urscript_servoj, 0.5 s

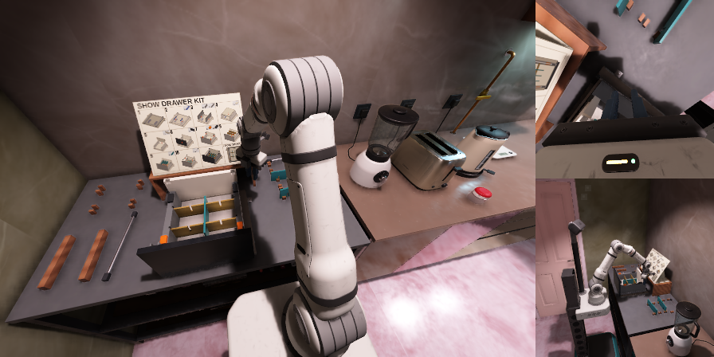R joints -8 26 105 1 48 52, 571 76 178, 1 2 -100, -71 -71 -2, 22. Torso joints 566. Base. Camera 3 133 739, 68 -15 -71, -21 -98 0
servoj([-0.1402, 0.4565, 1.8382, 0.0230, 0.8295, 0.9076])
rq_move(204)
set_torso([0.566])
set_base([0.000, 0.000, 0.0000])

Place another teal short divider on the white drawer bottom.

servoj([0.0761, 0.6159, 1.6189, 0.0098, 0.8859, 1.1491])
